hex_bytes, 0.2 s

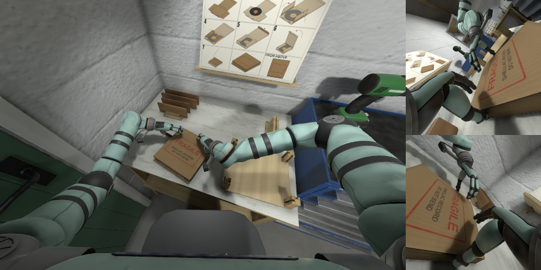R 1 551 338, -13 96 24, -48 -27 83, 81, tips 13 -10 103, 18 89 104, 4 89 106. L -139 550 417, 46 88 14, -89 46 3, 50, tips 12 -8 105, 18 -71 106, 3 -70 105. Base. Head 1 49. Camera 593, 0 80 60, 100 0 0

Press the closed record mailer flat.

7C979B7DC8008008000007F27F48068008008008008008007C68557D88008008006947FD8137FD800800800800800800800800800800800
